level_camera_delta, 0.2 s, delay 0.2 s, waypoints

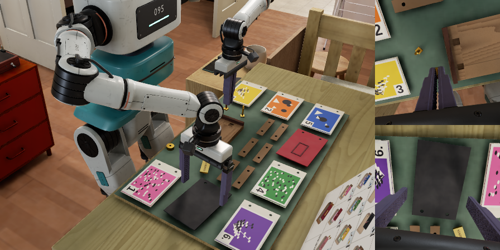R 55 784 801, 0 100 0, -77 0 64, 119. L 150 761 1207, 0 100 0, -61 0 -79, 5. Base. Camera 844, 1 58 81, 100 -1 0

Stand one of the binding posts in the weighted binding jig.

R500499500500500500500 L465495462500492500495 B500500500
